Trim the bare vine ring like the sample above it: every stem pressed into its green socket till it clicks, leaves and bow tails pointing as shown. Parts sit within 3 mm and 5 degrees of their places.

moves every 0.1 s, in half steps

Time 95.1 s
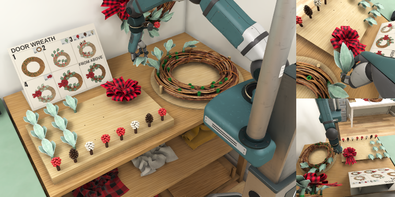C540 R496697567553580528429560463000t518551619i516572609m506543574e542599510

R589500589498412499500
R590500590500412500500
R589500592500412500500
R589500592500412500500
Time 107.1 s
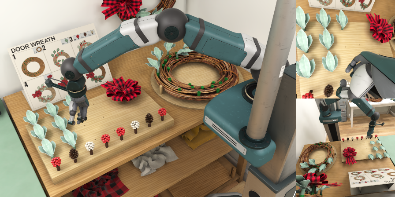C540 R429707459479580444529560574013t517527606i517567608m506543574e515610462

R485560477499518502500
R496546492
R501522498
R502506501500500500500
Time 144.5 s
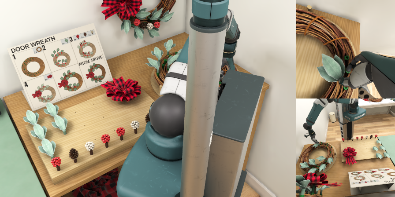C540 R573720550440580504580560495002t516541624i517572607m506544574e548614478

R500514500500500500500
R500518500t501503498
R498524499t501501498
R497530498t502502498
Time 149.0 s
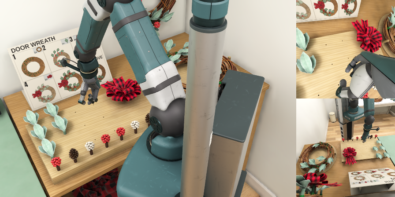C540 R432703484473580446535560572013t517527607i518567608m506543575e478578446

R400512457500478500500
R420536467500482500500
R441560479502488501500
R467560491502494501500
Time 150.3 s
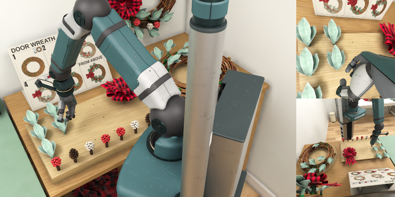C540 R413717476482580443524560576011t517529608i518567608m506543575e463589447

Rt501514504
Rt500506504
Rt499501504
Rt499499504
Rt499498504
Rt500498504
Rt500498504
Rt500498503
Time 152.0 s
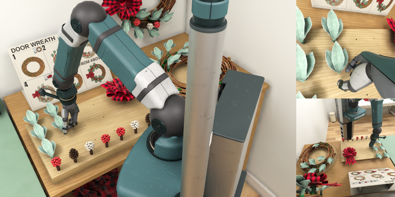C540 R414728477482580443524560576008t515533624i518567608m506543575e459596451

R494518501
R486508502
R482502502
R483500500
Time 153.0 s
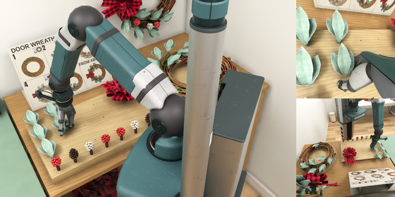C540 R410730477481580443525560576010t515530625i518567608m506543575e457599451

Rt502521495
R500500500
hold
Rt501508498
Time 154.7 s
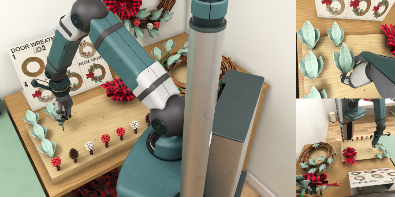C540 R409717477481580443525560576000t517549620i517570608m506543575e461591447

R514416505t501506497
R527416510498504499500
R552432523498508499500
R577456534500512500500
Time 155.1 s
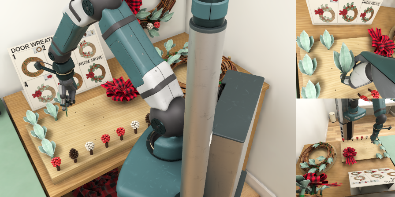C540 R418699480478580444528560575000t517549620i517570609m506543575e471580443

R591478541500516500500
R600492543498516499500
R608500546498516499500
R612502549500518500500
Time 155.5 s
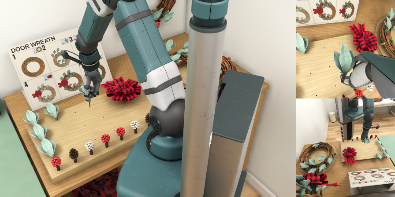C540 R440697490472580447538560571000t517549620i517570609m506543575e483575445

R614502550500520500500
R614500550498520499500
R614500550500518500500
R615502549500518500500
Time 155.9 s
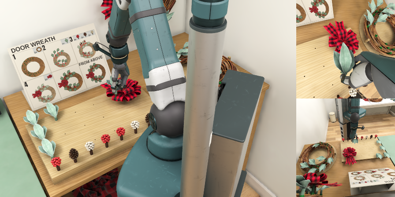C540 R462697500465580451547560565000t517549620i517570609m506543575e494573449

R614502550500518500500
R614502550500518500500
R612500549500518500500
R614500550500520500500
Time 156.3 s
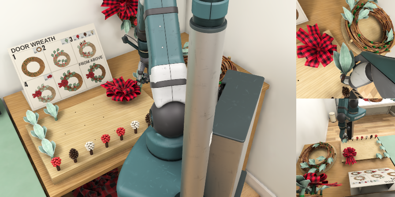C540 R487697511458580457555560558000t517549620i517570609m506543575e505574453

R614502550500520500500
R614502550500518500500
R614502550500518500500
R614502550500520500500
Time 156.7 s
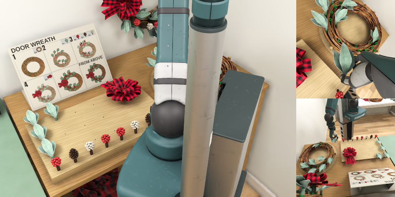C540 R515697523452580464564561547000t517549620i517570609m506543575e517578459

R614502550500520500500
R614502550503518500500
R612502549503518500500
R612502549500520500500
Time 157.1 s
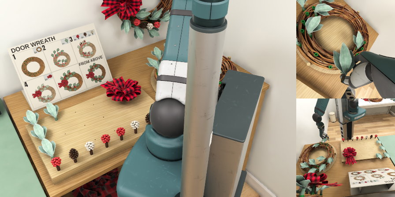C540 R540697534447580471570560537000t517549620i517570609m506543575e528585465

R614502550500520500500
R614502550501518498500
R612500549503518500500
R611500548501518498500
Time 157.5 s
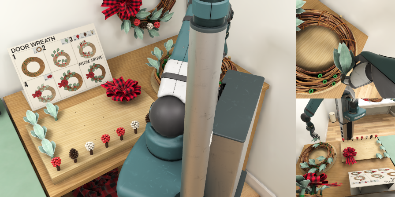C540 R565697545443580479575560527000t517549620i517570609m506543575e540597471

R605502546500518500500
R594508541500518500500
R574530534501514498500
R553550526503508500500
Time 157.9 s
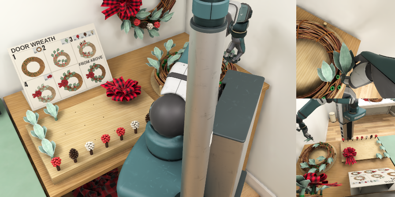C540 R584701554441580486577561518000t517549620i517570609m506543575e551615477

R529552514501504498500
R511544505
R502524501
R500508500
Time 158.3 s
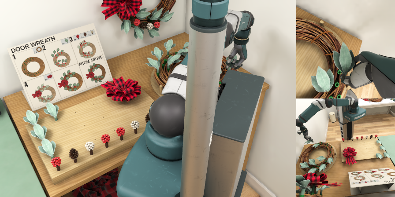C540 R586709555441580486578560518000t517549620i517570609m506543575e554625479

hold
hold
R495510496500508500500
R492520494501512498500
R494520495501508498500
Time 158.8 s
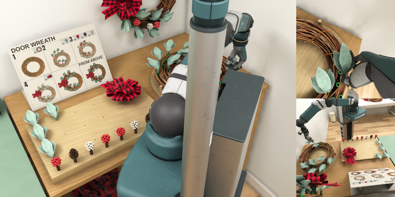C540 R585711554441580490579560514000t517549620i517570609m506543575e553624478

R497518498500504500500
R498522499
R497522500
R496520499
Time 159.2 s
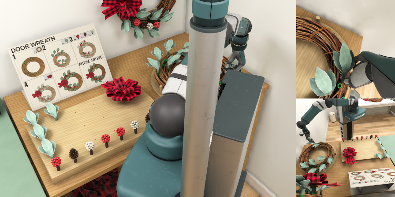C540 R585715554441580491579560513000t517549620i517570609m506543575e553625479

R494518498
R492520497
R492520497
R497512498
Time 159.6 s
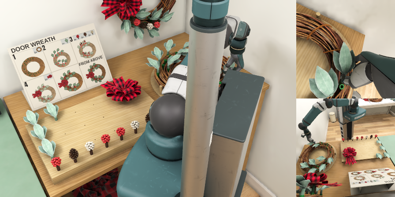C540 R584720554441580491579560513000t517549620i517570608m506543575e553626479

R498504499t500504499
Rt502507496
hold
Rt503494503i500499500
Rt501487505i500500501
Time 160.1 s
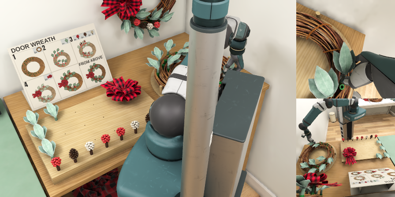C540 R584720554441580491579560513000t519546621i517569608m506543575e553627479

Rt501480506
Rt504487504i500500501
Rt504498501i500499500
Rt507501500
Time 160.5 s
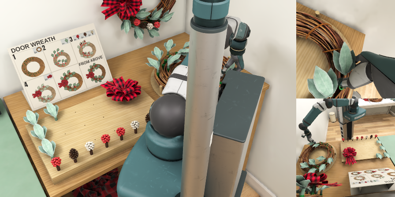C540 R584720553441580491579560513006t519536626i517570609m506543575e553627479

Rt507501499i500500499
Rt506499500
Rt501496501
Rt498498501
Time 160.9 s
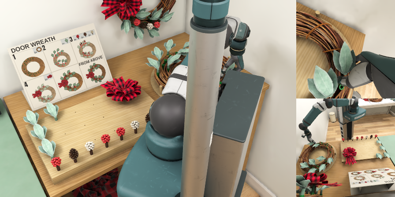C540 R584720553441580491579560513003t522539625i517570608m506543575e553627479

Rt494499500
Rt490500499
Rt491500499
R500498500t499500500
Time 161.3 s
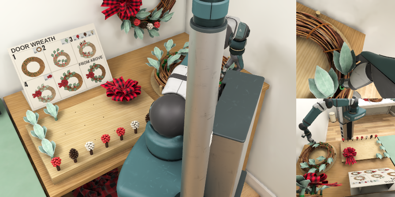C540 R584720554441580491579560513003t512539624i517571608m506543575e553627479

R503500500t505499501
R505498496t506499501
R506494492t504499500
R505490489t502500500
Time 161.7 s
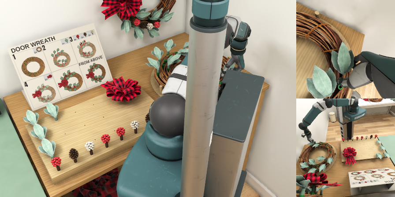C540 R585720553441580491579560513004t518538625i517570608m506543575e554626479

R508488489
R510486493500504500500
R511488498500528500500
R508492503500554500500
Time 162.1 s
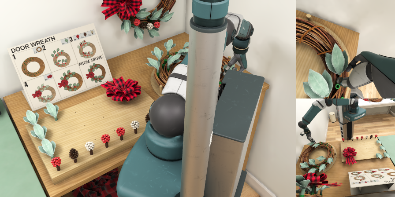C540 R587717552440580500580560501004t519538625i517570608m506543575e554623478

R505496506500566500500
R504498508500562500500
R501500506500538500500
R500500503
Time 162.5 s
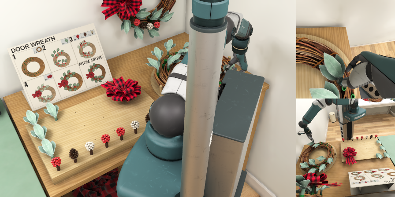C540 R587717554444580521575560473004t519538625i517570608m506543575e554621477

hold
R500500500
hold
R497496498
R496492495499500502500
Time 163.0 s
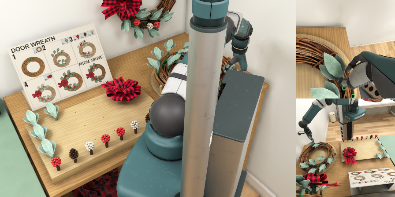C540 R587716554444580521575560473004t519538625i517570608m506543575e554620477

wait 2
R500500500500500500500
hold
Rt495503499
Rt496503499
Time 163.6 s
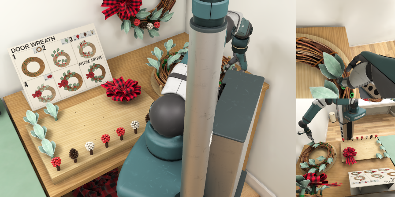C540 R587716554443580520575560472004t518538625i517570608m506543575e554620477

Rt497503499
hold
R501500498
Rt500501500
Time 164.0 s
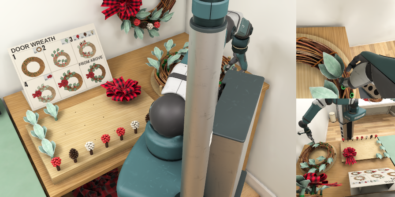C540 R587716553443580520575560472001t515541624i517570608m506543575e554620477

hold
hold
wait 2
R503504502
R508508503
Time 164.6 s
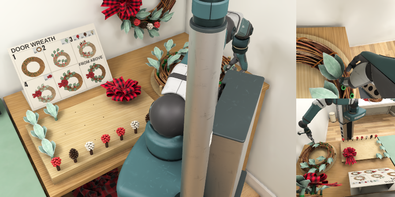C540 R588716554443580520575560472000t515541624i517570608m506543575e554620477

R506508502
R502508501
R499510502
R499514502
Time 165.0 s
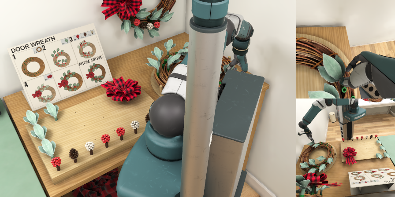C540 R588718554443580520575560472001t515541624i517570608m506543575e554623478

R500518500t501502498
R498524499t502500499
R497530500500500500500t502500498
R496532499t502505497
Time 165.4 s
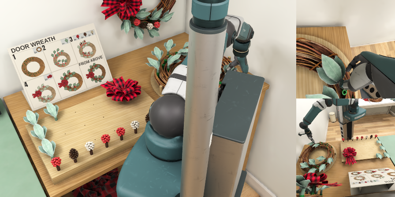C540 R589720554444580521575560473007t514535624i517570608m506543575e555624478

R494530501t503506498
hold
hold
R490506503t503492502
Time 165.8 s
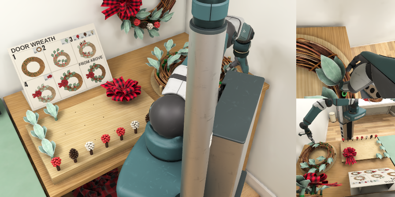C540 R589720553444580521575560473009t514533623i517570608m506543575e555625478

R489486502t502478501i500496499m500500499
R491474499m500500498
R496464492t500484499i500496499m500500497
R501460491t500497497i501497499m500500497
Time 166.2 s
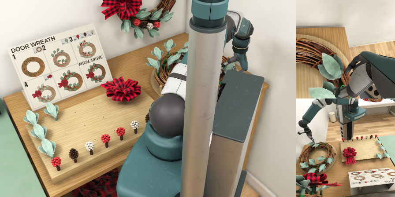C540 R588716553444580521575560473027t515513624i517566607m506543573e554619477

R503460492t500493496i500501501m500500502
R501460496t501500491
R498458499t500504485
R492466497500498500500t500509486
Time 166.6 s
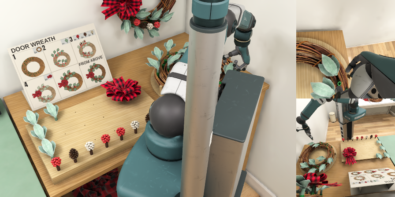C540 R588706552444580521575560473025t516515612i518567608m506543575e553613475

R482476494500496500500t500508491
R473486493500494500500t501508497
R467492491500492500500t501504499
R465496490500492500500t501503500
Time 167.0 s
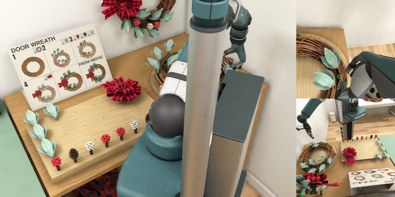C540 R582703550443580518576560477017t517523606i518567608m506543575e550607473

R463498490499492502500t501504500
R460500491499492502500t500504499i501495498m500500499
R452500488500490500500t501511496i502488495m500500497
R432500481500484500500t500502499i500498499m500500499
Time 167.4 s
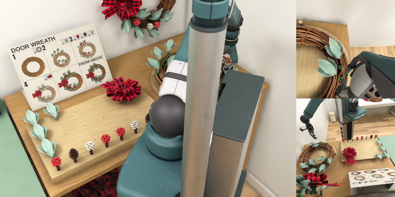C540 R572703547441580514578560482006t518530604i519560605m506543573e546602472

R412498475500480500500t500499501i499505502m500500501
R395500471500476500500
R385500468500474500500
R381500466499474502500
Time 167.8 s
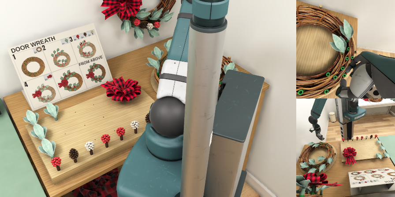C540 R548703541440580503580560497013t517527606i517567608m506543574e535592469

R381500466497472500500
R381500466500472500500
R382500469500474500500
R380498468497474500500
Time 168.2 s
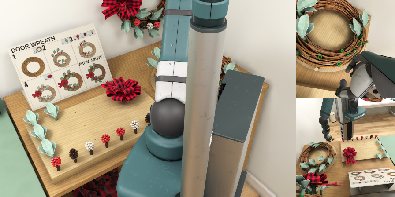C540 R521703533441580491579560513013t518527606i517567608m506543574e523585466

R380500468497472500500
R380500468500472500500
R379500466500474500500
R379500466500474500500
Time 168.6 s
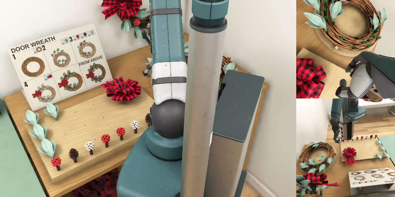C540 R498703526443580480575560527013t518527606i517567608m506543574e510581463

R380500468500472500500
R380500468500472500500
R379498469500474500500
R379498469498474499500
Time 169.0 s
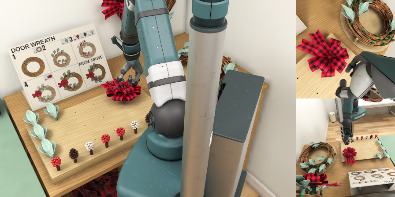C540 R468703517450580467567560544013t518527606i517567608m506543574e498580460

R380500468498474499500
R377500468500474500500
R377500468500474500500
R377500468500474500500
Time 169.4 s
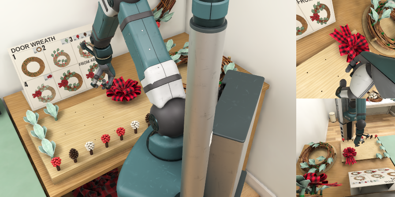C540 R442703509458580457557560556013t518527606i517567608m506543574e485583458

R377500468502474501500
R377500468502472501500
R377502468500472500500
R383504470500476500500
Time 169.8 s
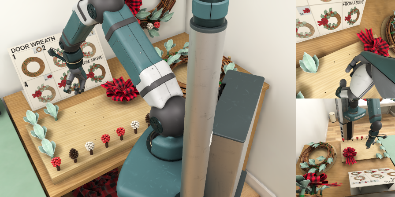C540 R415703502468580449544560567013t518527606i517567608m506543574e471589455

R397512472500478500500
R419538479502482501500
R443560486502488501500
R470560493
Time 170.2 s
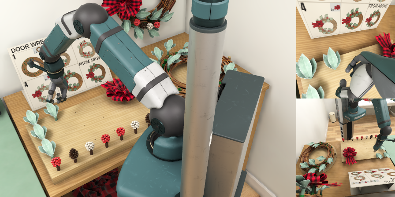C540 R400711497474580446536560571013t518527606i517567608m506543574e460599455

R490548497
R499526502502500501500
hold
hold
hold
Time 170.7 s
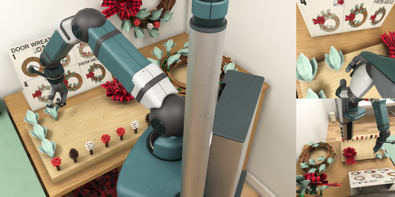C540 R399717497474580446535560572013t518527606i517567608m506543574e458603456

R502500501
hold
R502500501
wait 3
Rt501514505
Rt501515504
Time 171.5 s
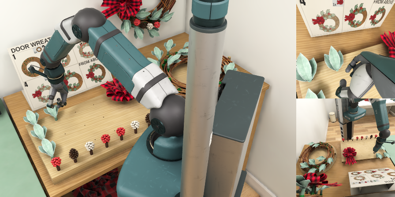C540 R399717497474580446535560572011t518529607i517567608m506543574e458603456

Rt501514504
Rt500506504
hold
Rt499499504
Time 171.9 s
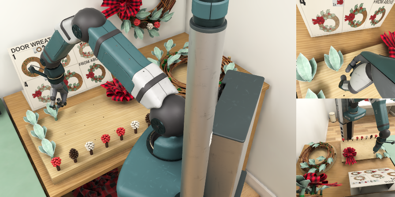C540 R399717497474580446535560572001t517539618i517567608m506543574e458603456

Rt499498504
Rt499498504
Rt499498504
Rt499498503
Rt499497503
hold
R500504500t500497502
R500524500t500498502
R498544499t500498502
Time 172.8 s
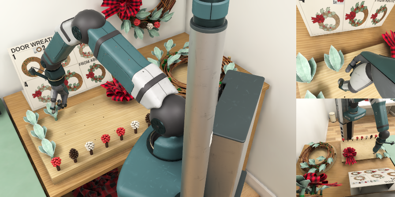C540 R399721497474580446535560572005t516535622i517567608m506543574e457605457

R498550499t500498502
R500546500t499498501
R496532502t499498501
R490518503t499498501
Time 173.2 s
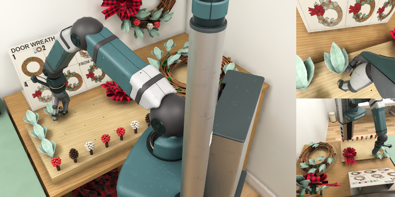C540 R398729498474580446535560572007t515533624i517567608m506543574e455611459

R484508501
R480502500
hold
R497500500
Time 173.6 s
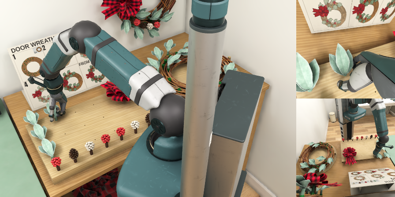C540 R395730498474580446535560572008t515532625i517567608m506543574e453614459

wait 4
Rt500488500
Rt500503500
Rt503521495
hold
